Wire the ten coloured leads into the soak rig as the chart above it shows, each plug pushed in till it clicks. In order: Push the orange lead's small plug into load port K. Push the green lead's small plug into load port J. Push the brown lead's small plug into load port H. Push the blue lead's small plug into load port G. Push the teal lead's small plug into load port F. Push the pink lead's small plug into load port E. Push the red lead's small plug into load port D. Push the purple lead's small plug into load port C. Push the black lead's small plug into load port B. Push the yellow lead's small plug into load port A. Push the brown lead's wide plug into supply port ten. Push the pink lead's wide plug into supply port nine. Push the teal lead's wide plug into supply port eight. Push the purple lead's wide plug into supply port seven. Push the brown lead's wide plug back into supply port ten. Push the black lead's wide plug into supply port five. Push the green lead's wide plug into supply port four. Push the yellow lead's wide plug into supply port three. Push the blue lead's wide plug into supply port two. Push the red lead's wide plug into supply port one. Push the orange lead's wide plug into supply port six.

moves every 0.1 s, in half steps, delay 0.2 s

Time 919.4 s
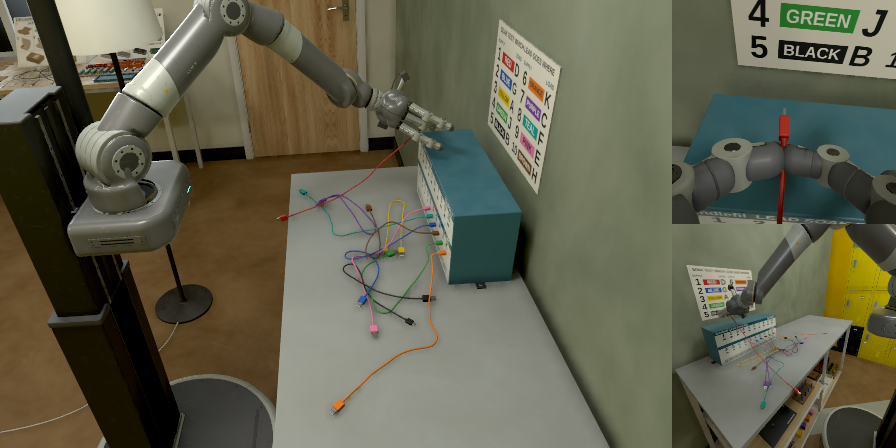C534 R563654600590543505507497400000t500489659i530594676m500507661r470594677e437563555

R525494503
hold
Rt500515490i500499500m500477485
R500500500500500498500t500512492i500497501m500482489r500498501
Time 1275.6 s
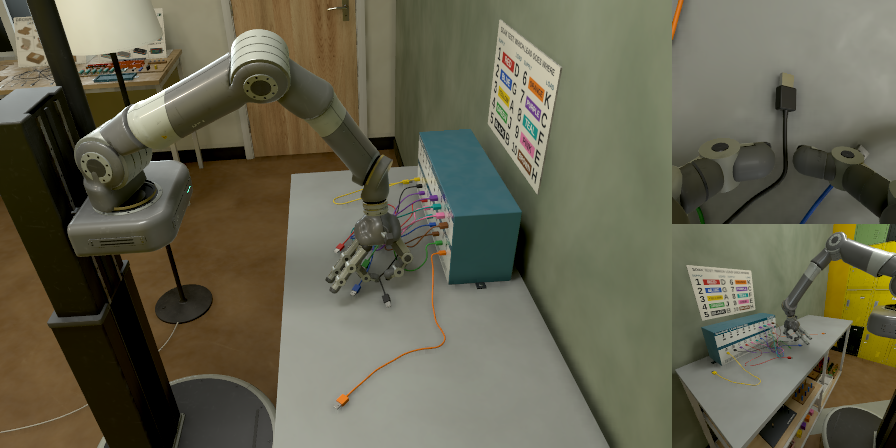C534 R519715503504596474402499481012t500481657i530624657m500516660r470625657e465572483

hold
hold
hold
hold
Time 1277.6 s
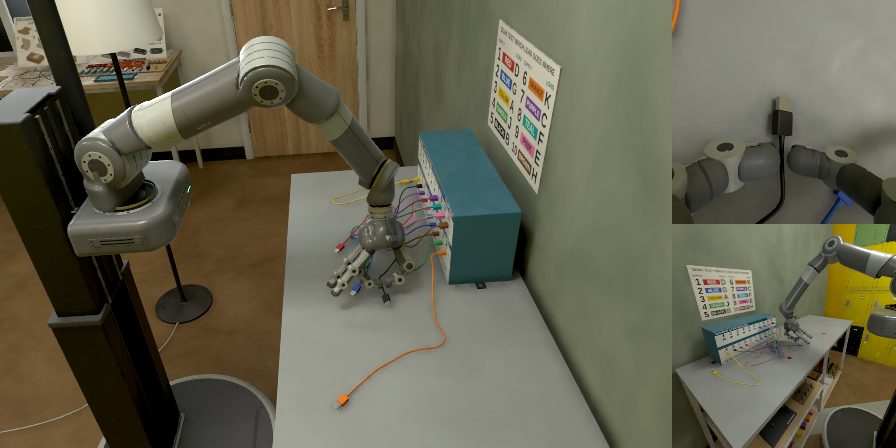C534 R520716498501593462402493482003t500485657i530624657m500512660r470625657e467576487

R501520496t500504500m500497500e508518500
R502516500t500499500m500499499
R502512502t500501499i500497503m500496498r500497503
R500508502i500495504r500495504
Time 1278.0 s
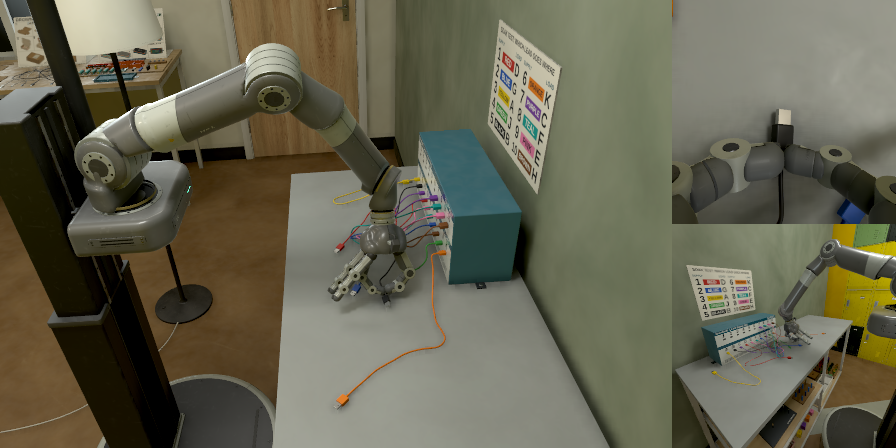C534 R521719496500591459402492483000t500488658i530624657m500509661r470625657e469580488

R500504500t500500499i500497503m500499499r500497503
Rt500496500i500501499m500506500r500501499
R500500500t500493501i500504496m500509500r500504497
Rt500493501m500509500
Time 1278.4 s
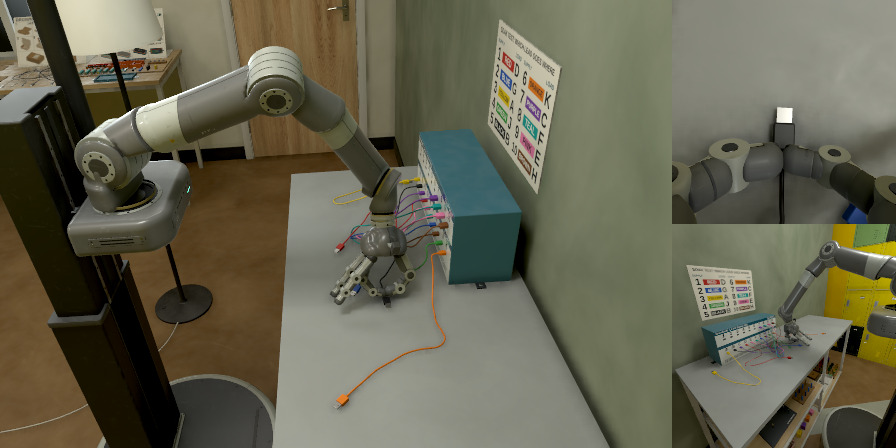C534 R521721496500591459402492483000t500487658i530621660m500508660r470621660e470581489

hold
Rt500498500r500501499
hold
hold
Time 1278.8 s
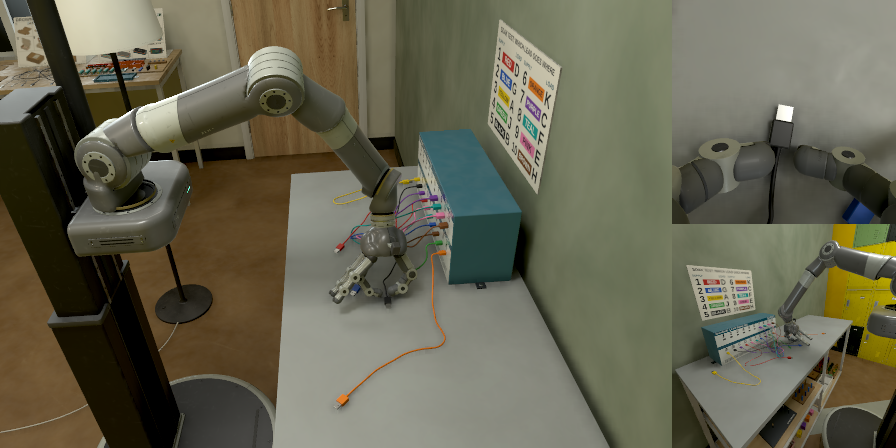C534 R521721496500591459402492483012t500481658i530624657m500517660r470623658e470581489

R500504500
R500508500
R500508500
R500506500
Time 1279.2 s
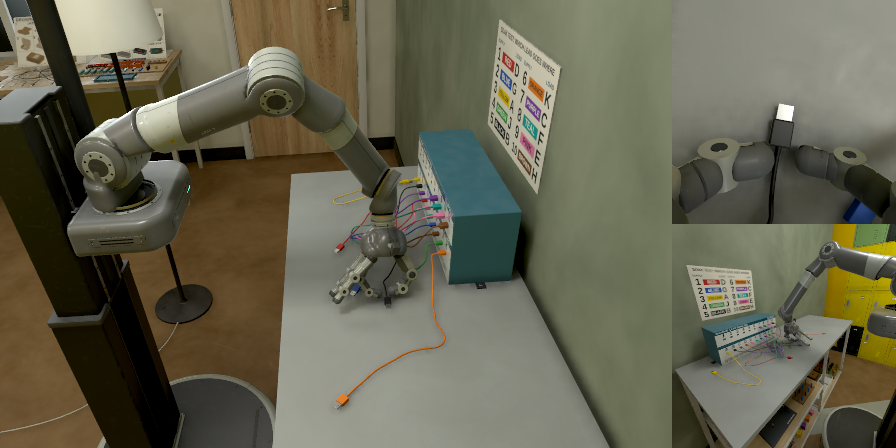C534 R521721496500591459402492483014t500481658i530625657m500518660r470623659e470581489

Rt500499501
Rt500498501
R498504498
Rt500497502
hold
Rt500497503
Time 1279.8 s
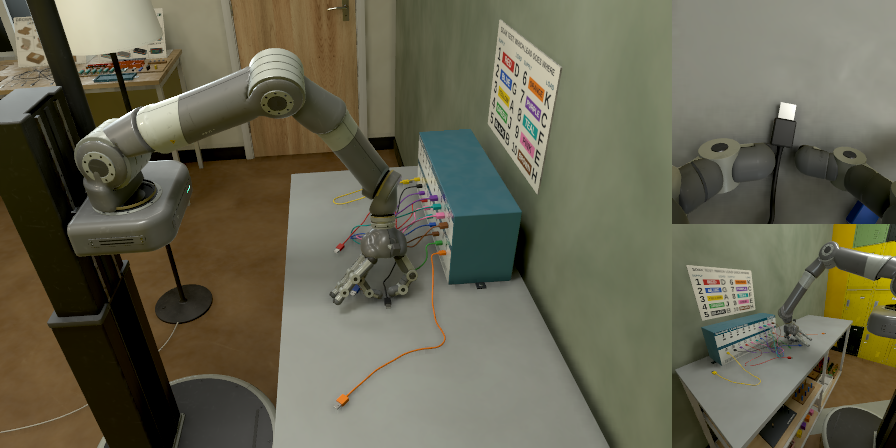C534 R521722497500591459402492483013t500481656i530625657m500518660r470623659e470582489

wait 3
Rt500497503
hold
hold
Rt500497503
R500504498498504500500t500495503m500501500
R503502497496526501500
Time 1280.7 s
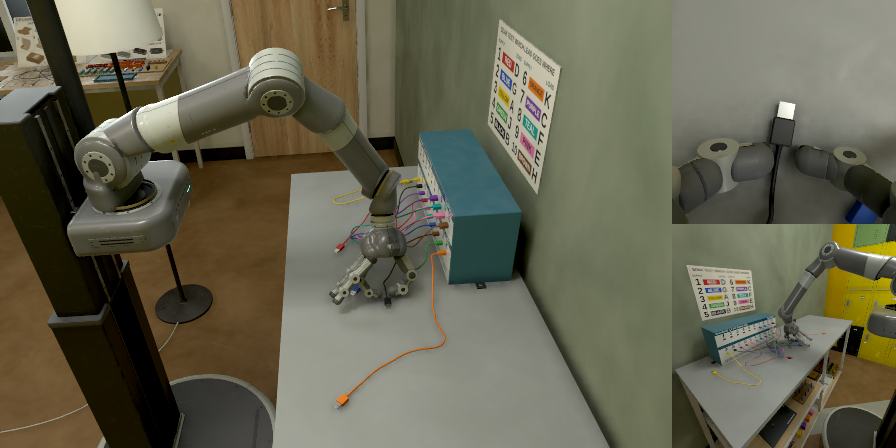C534 R521722497500591459402492483014t500481657i530625657m500518660r470623659e470582489

R507502496493544504500
R507502492495534503500t500496503
R502502489t500499501
R499502488t500501500
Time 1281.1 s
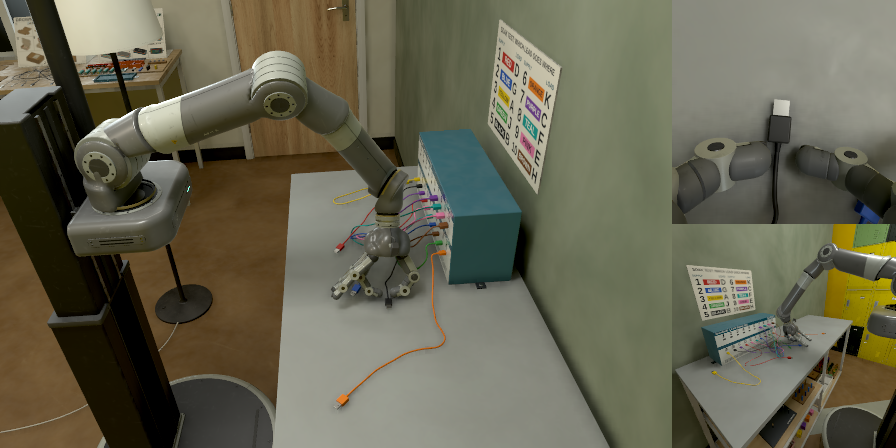C534 R521722496492590457400491500018t500478659i530625657m500519660r470623659e472585492

R498504490t500506499m500496500
Rt500507498m500495500
R500502498t500501498m500499499
Rt500503498i500498502m500495498r500500499
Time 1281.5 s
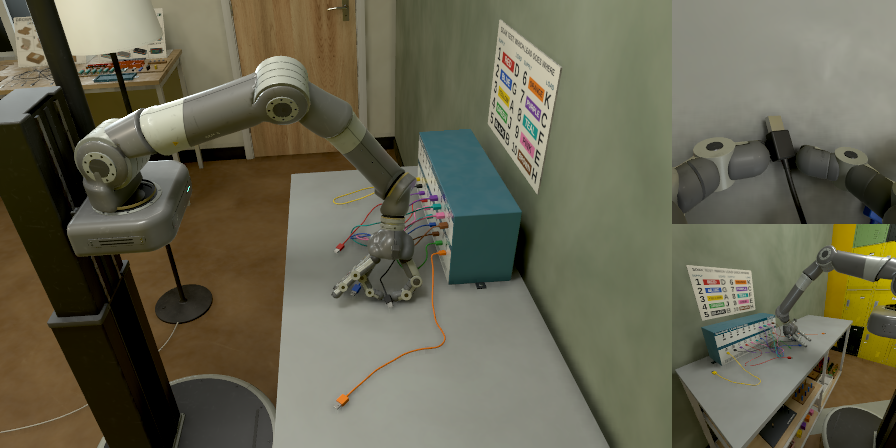C534 R522722494489590457401491506017t500478659i530625657m500518660r470623659e472586491

Rt500503498i500495505m500494497r500496503
Rt500503499i500493506m500496498r500493506
Rt500501500i500492506m500499500
Rt500501500i500492506m500499500r500497502
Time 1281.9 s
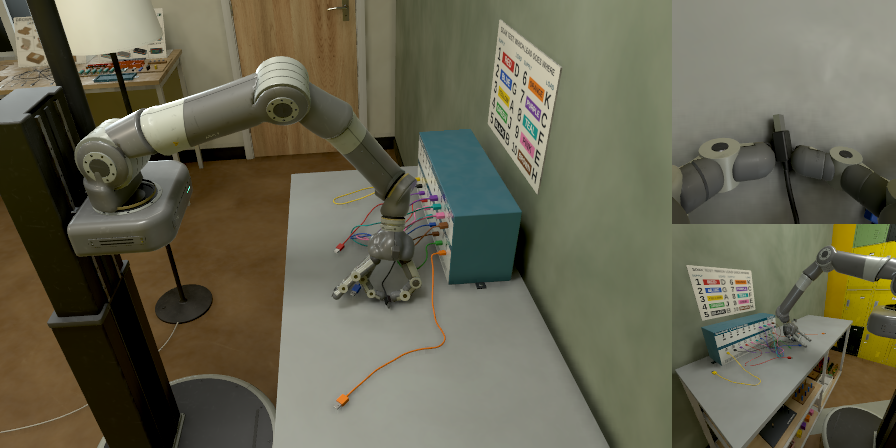C534 R522722494489590457401491506009t500482657i530623658m500514659r470619662e472587491

Rt500502499i500492506m500498499r500497502
Rt500501499i500495504r500498502
Ri500501499m500499500
R502498500t500499500i500505496m500501500
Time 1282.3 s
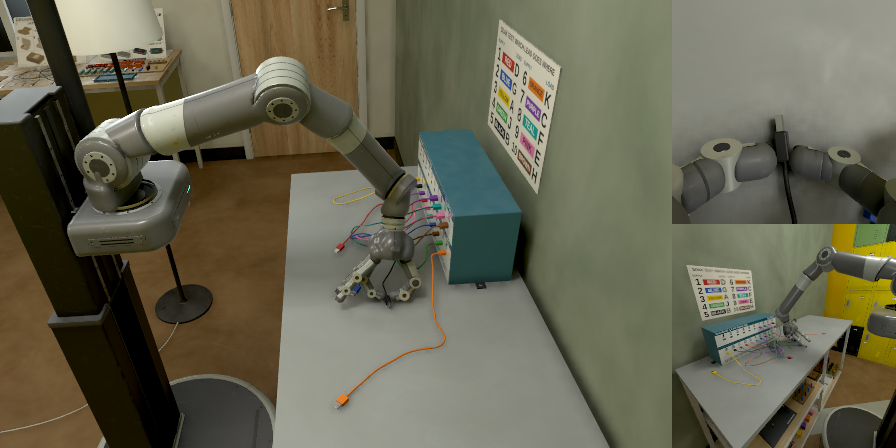C534 R522722494489590457401490506008t500483657i530613666m500514659r470617663e472587491

R504490501t500497500m500503500r500499501
R504482501t500499501m500500499
R502476510t500499500m500500499r500501499
R501474516i500504497m500501500r500504497
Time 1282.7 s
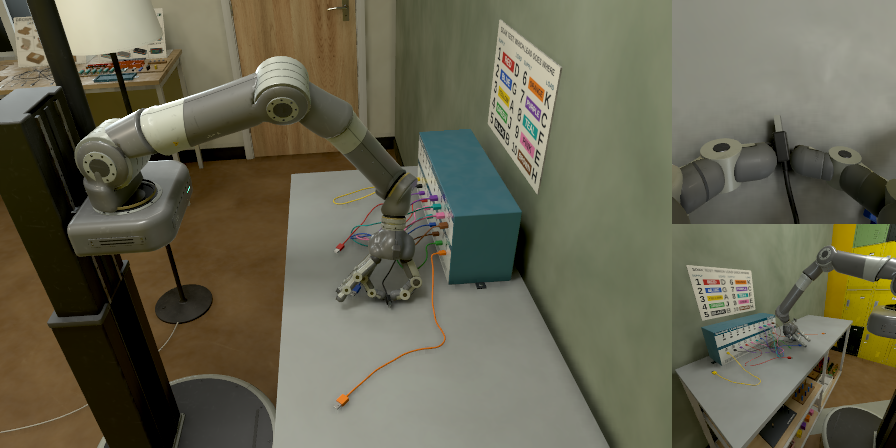C534 R522721494489590457401491506010t500482657i530615664m500515660r470616664e472586491

R503482512i500506495m500501501r500506495
Rt500500501i500506495r500505496
Ri500505496r500505495
Rr500504496
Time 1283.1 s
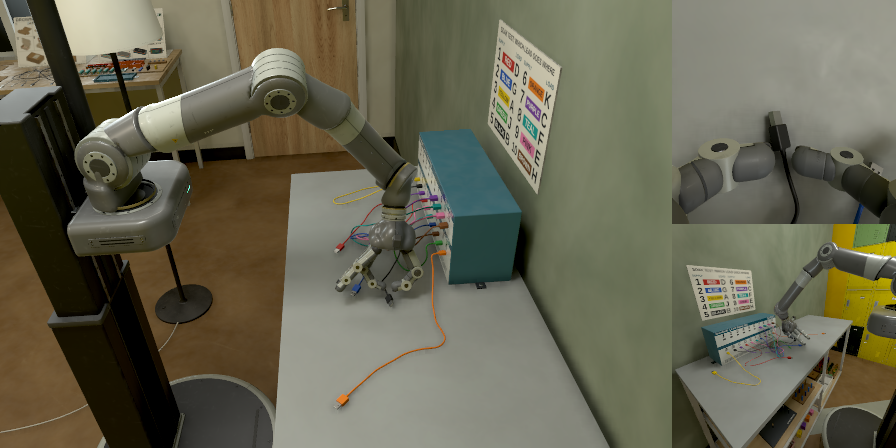C534 R523716497489590457401491506011t500481657i530619661m500516659r470618663e471583492

Rr500504496
Ri500501499
R500500498500498500500t500504500m500497500
R497502495504482499500t500505500m500495500
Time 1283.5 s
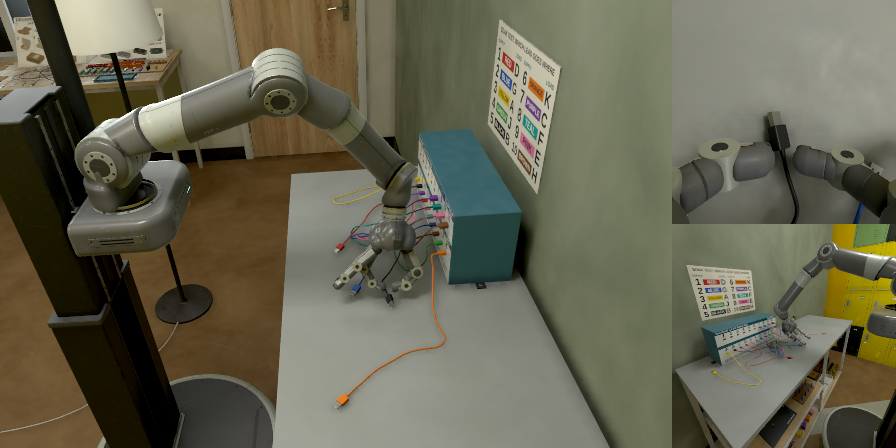C534 R523716496489590457401491506012t500481658i530624657m500516660r470620661e471583492

R496504491508468498500t500505500
R498506490505476497500t500504500m500495500
R501510496502490498500t500504500m500495500
R504512501t500504500m500495500
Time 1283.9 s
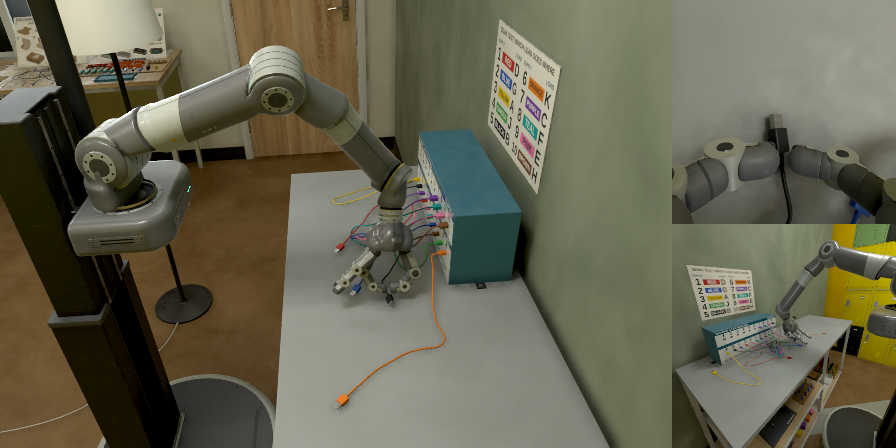C534 R522717495495591458401491493004t500485658i530625657m500512660r470620661e470581490

R508510500t500504500m500497500
R504512499t500501499i500498502m500497498r500503497e505516493
R502514500i500496504m500498499r500502499e505516493
Rt500499499i500499501m500500499r500503498e504508499
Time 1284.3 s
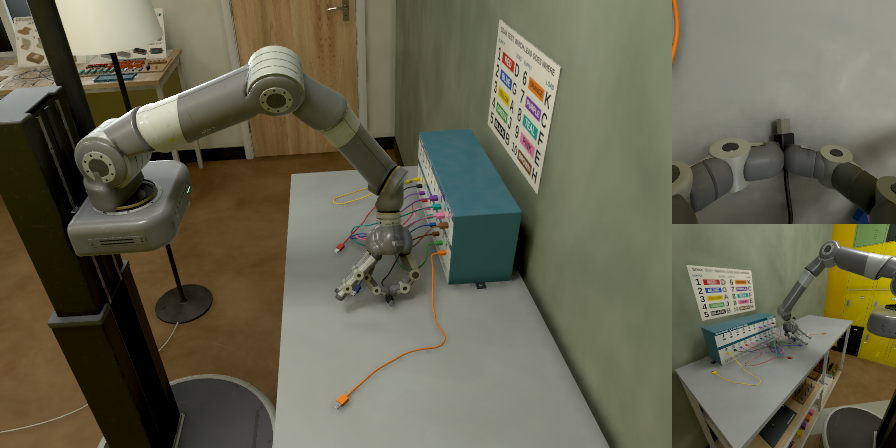C534 R524719495498591459401493488000t500488659i530625657m500509660r470620661e470581489

Rt500496500i500501499m500504500r500504497
R500500500t500493500m500508500r500503497
Ri500504496
Rr500502498
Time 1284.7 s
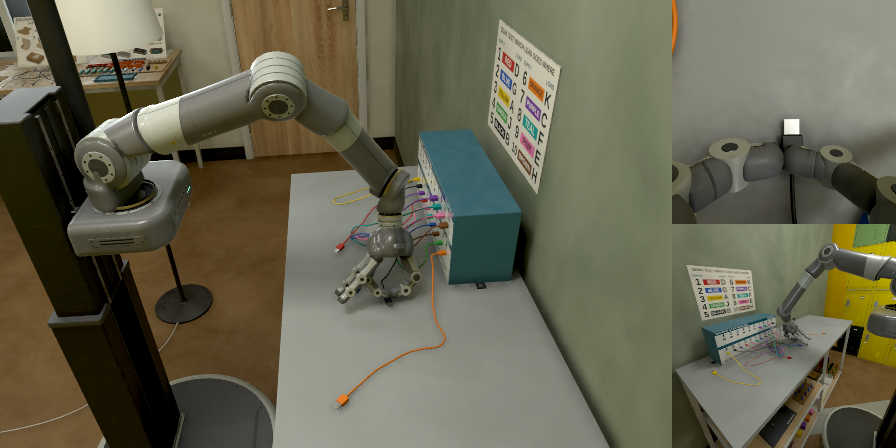C534 R524720495498591459401492489000t500487658i530622660m500509660r470622659e471583488

hold
Ri500503497
R500502500
R500506500
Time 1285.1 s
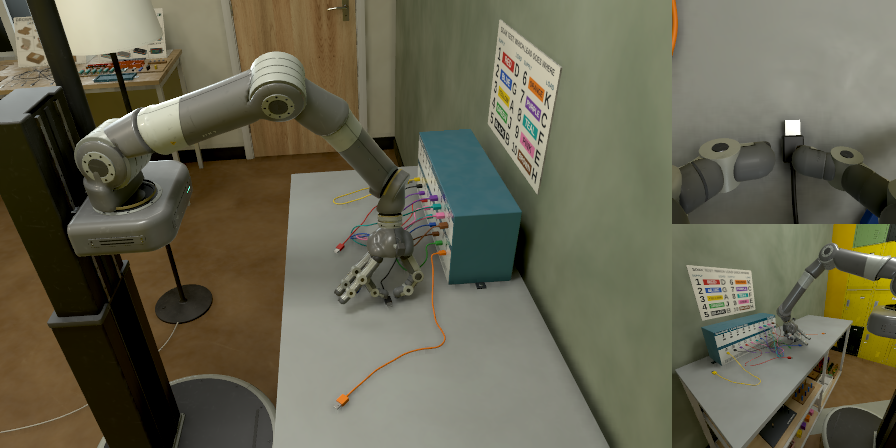C534 R524721495498591459401492489011t500481658i530622660m500516660r470624657e471583488

R500508500
R500510500m500501501
R500510502i500503497
Rm500502503
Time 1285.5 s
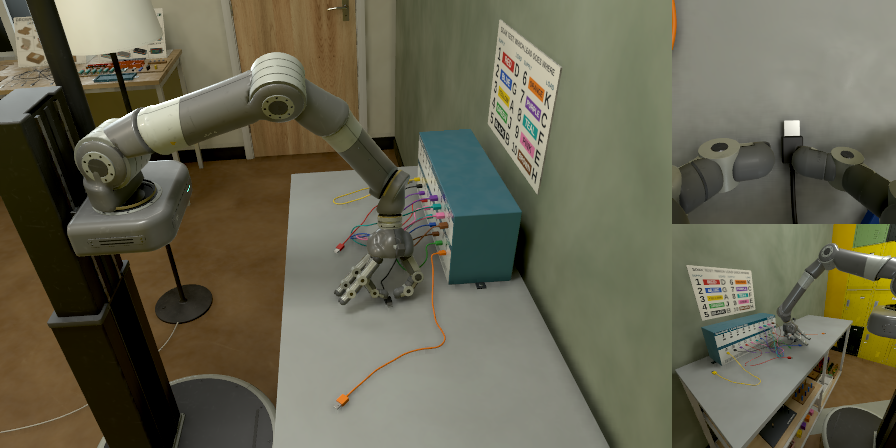C534 R524721495498591459401492489011t500481658i530621660m500516659r470624657e471584488

hold
Ri500503497m500502504
hold
Rt500499500i500503497m500503505
R498504500i500503497
R496498501502500498500t500502500i500506494m500500504
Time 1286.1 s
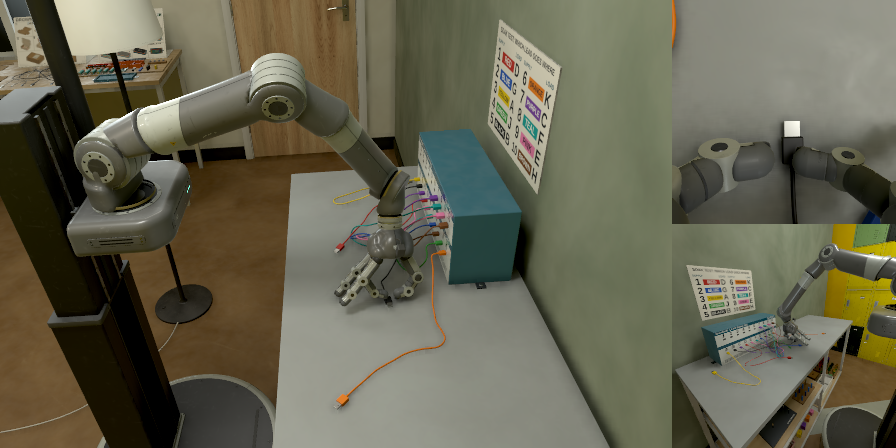C534 R524721495498591459401492488012t500481658i530619662m500516658r470624657e471584488

R496498499t500503499i500506495m500500501r500499501
R494500499i500503497m500499499r500494505
R494500499t500503499i500500499m500498498r500493506
R494500499i500497502r500492506
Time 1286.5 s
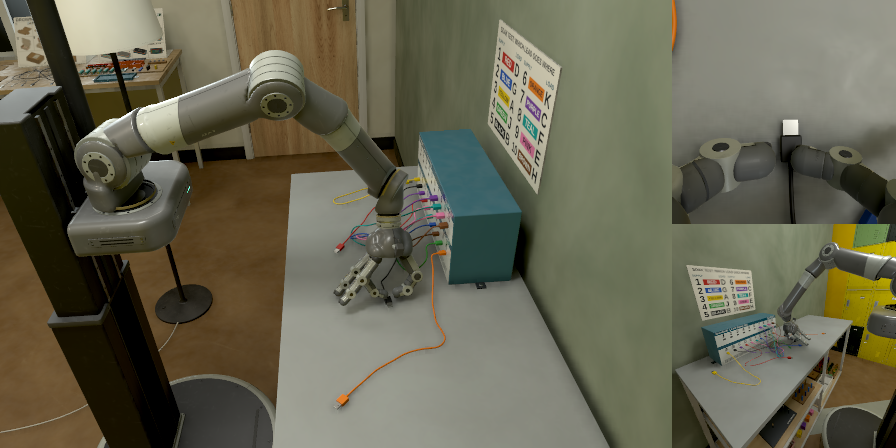C534 R523721495499591459401493488009t500482658i530620661m500515660r470624658e470583488

Ri500492506m500499500r500493505
R496498499i500494505r500494504
Ri500494505r500496503
R498500498t500501500m500499500r500497502
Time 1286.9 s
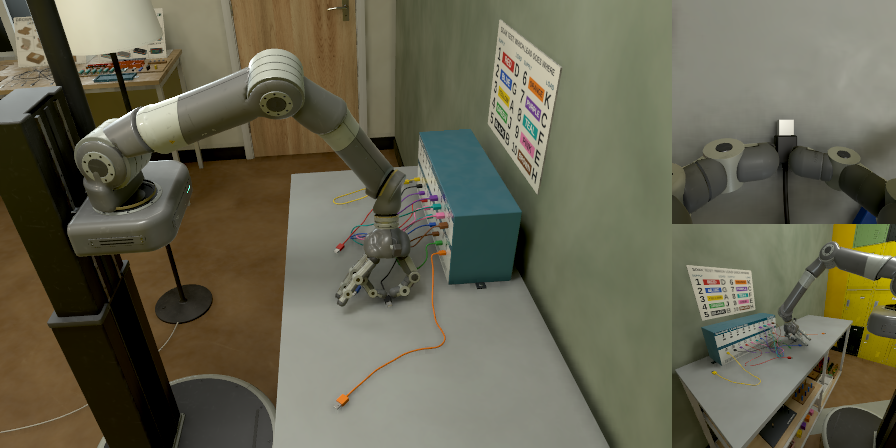C534 R522721495499591459401493488006t500484657i530616664m500514659r470614665e470582488

hold
Ri500500499
Rt500501500i500501499r500499501
Ri500504497r500502499
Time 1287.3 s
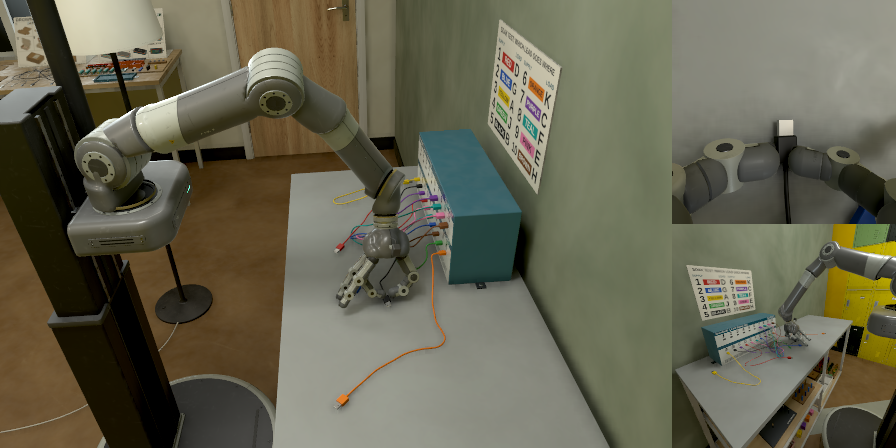C534 R522721494499591459401493488005t500485657i530612668m500513659r470611667e470582488

R498502500t500498501i500509493m500503501r500508494
R496502499t500496501i500511491m500504502r500508494
R496502499t500495501i500509492m500505502r500511491
R498504500m500504501
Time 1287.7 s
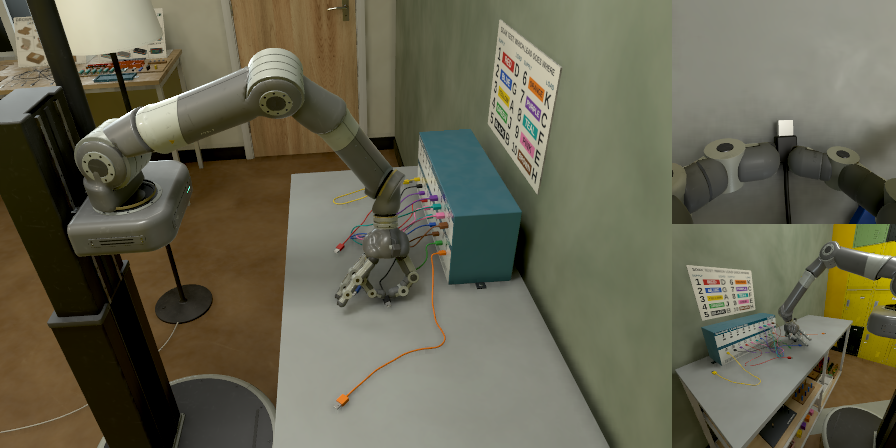C534 R522721494499591459401493488006t500484657i530617663m500514659r470616664e470582488

R500508500t500498500m500504501
R502510500
R502508500m500500501
R502504502m500499500
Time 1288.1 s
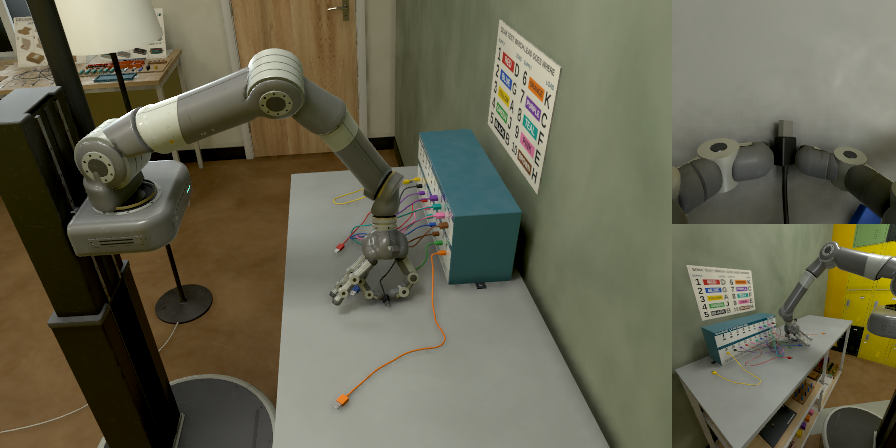C534 R521722494499591459401493488015t500480658i530624657m500519660r470624657e470582488

hold
R500500500
hold
hold
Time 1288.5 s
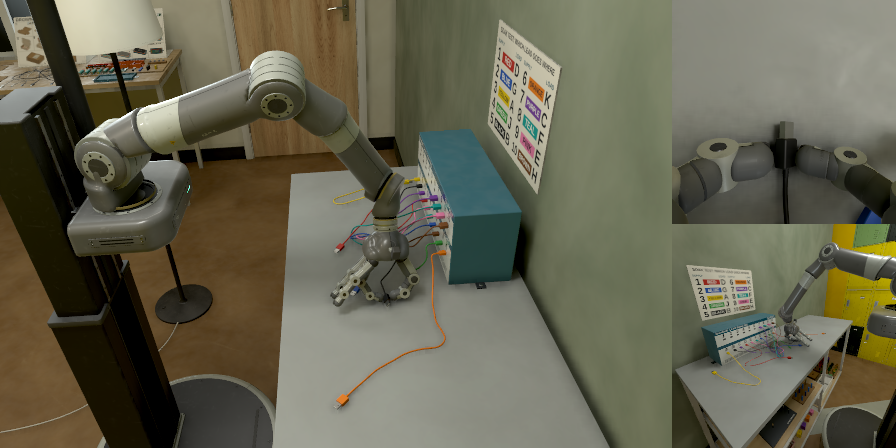C534 R522723494499591459401493488015t500480658i530624657m500518660r470625657e470583488

hold
hold
R500490498508496498500
R498478498516494499500
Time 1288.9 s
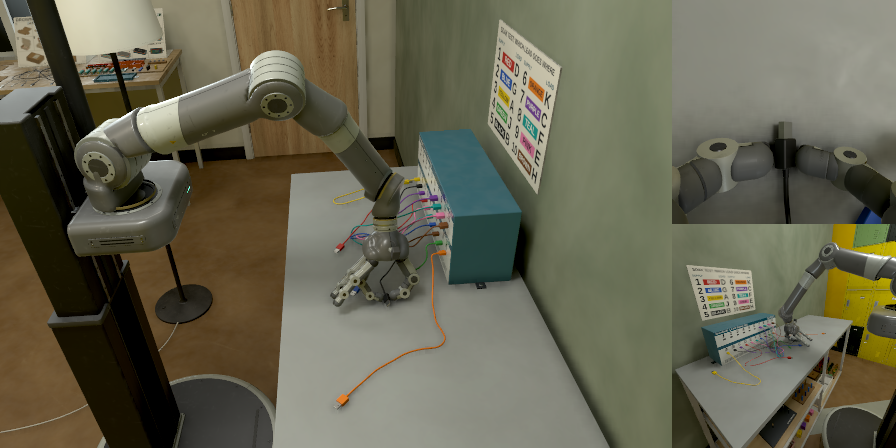C534 R522723494499591459401493488015t500480658i530624657m500518660r470625657e470583488

R494472501518494498500
R491476506518494498500
R491486508t500502499i500499501m500497498r500497503
R493496506504500501500t500502500i500501500m500498500r500501500
